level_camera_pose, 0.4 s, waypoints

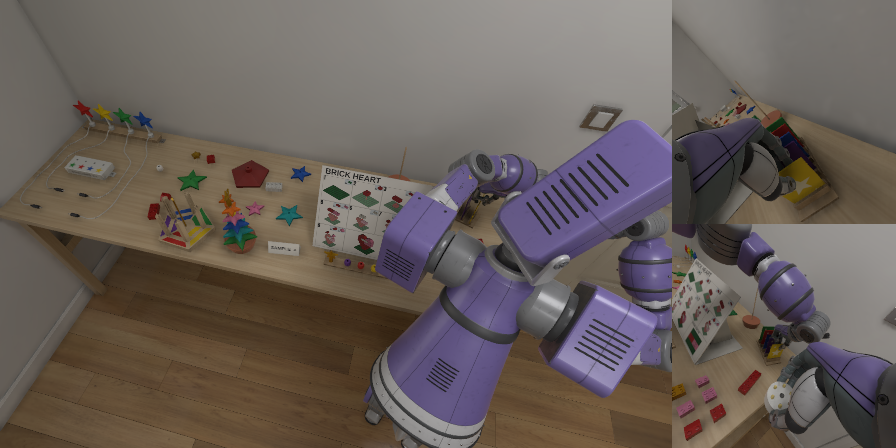R 659 907 624, -21 98 -6, -23 1 97, 35, tips 15 22 124, 24 72 125, 7 72 125, -10 43 56. L 541 1057 891, -8 100 5, 83 9 -56, 12, tips 15 -33 124, 24 -60 126, 6 -60 126, -10 -40 66. Base. Camera 1909, 1 80 59, 100 -2 0
R665727406479598494477501597035t500500500i500500500m500500500r500500500 L635764473492600505583509444012t500500500i500500500m500500500r500500500 B500500500

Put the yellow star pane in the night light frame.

R665727406478597495477500597020t501517496i499491498m499492497r500499500 L635763473492600505582509444000t500492500i500510499m500510500r500501501
